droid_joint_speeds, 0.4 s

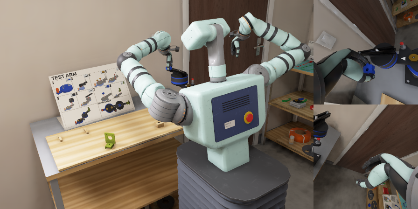R joints 147 118 -88 133 -131 131 -163, 340 -368 322, 0 0 -100, 91 -42 0, 32, tips 13 17 104, 20 61 105, 5 62 105. L joints 118 33 -73 76 113 -79 53, 559 -85 254, -1 1 -100, -75 66 1, 25, tips 13 -21 105, 20 -58 106, 6 -58 105. Torso joints 194. Base. Camera -697 695 692, 80 -44 -41, -50 -86 -5

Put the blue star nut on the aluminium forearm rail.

[0.00, -0.01, 0.00, 0.00, 0.00, 0.01, 0.01, 0.60, 0.000, 0.000, 0.000, 0.000, 0.000, 0.000, 0.000, 0.000, 0.000, 0.04, -0.62, 0.19, -0.86, 0.13, -0.04, -0.67, 0.87, 0.000, 0.000, 0.000, 0.000, 0.000, 0.000, 0.000, 0.000, 0.000, 0.000, 0.000, 0.000, 0.000]
